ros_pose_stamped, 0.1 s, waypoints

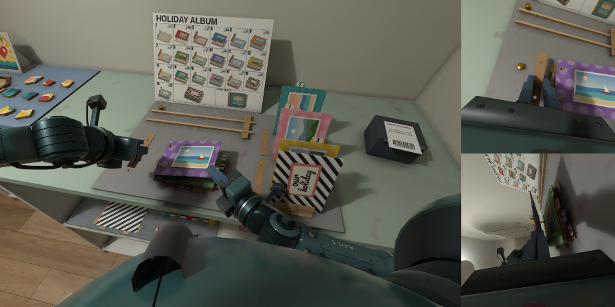R 398 -48 72, 90 42 -13, -7 -15 -99, 1. L 505 125 85, 57 -27 -77, -42 -91 0, 20. Base. Head -14 49. Camera 105 -19 470, 64 -16 -75, -25 -97 0
right_pose: {position: {x: 0.3979, y: -0.0479, z: 0.0719}, orientation: {x: -0.655, y: 0.368, z: -0.385, w: 0.536}}
right_gripper: {position: 0.0012}
left_pose: {position: {x: 0.5053, y: 0.1248, z: 0.0849}, orientation: {x: 0.920, y: -0.203, z: 0.327, w: 0.074}}
left_gripper: {position: 0.0198}
base: {forward: 0.0000, left: 0.0000, turn_left: 0.000}
head: {pan: -0.248, tilt: 0.849}

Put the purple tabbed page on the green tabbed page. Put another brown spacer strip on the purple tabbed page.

right_pose: {position: {x: 0.3982, y: -0.0469, z: 0.0697}, orientation: {x: -0.661, y: 0.369, z: -0.384, w: 0.529}}
right_gripper: {position: 0.0003}
left_pose: {position: {x: 0.5003, y: 0.1061, z: 0.0835}, orientation: {x: 0.918, y: -0.206, z: 0.331, w: 0.075}}
left_gripper: {position: 0.0000}
base: {forward: 0.0000, left: 0.0001, turn_left: 0.000}
head: {pan: -0.246, tilt: 0.847}
